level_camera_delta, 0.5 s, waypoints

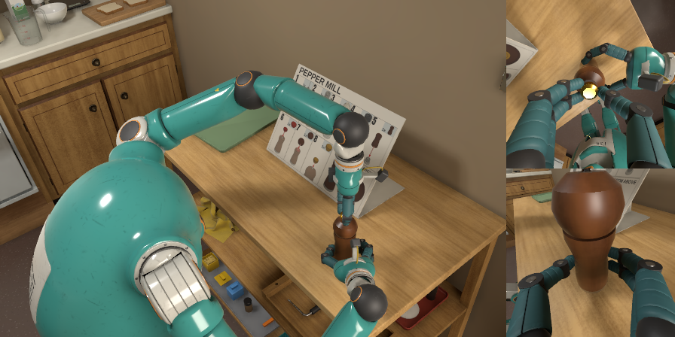R 147 902 766, -6 37 93, 100 -1 6, 41, tips 0 -29 145, 12 28 146, -12 31 146. L 148 790 770, 0 100 -2, -13 -2 -99, 18, tips 0 18 145, 12 -18 146, -12 -17 146. Base. Camera 960, -5 64 77, 100 8 0

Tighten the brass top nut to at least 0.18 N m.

R500507499499500501485t500535485i500474491m500469490 L500500501500635497483t500486493i500512496m500511497
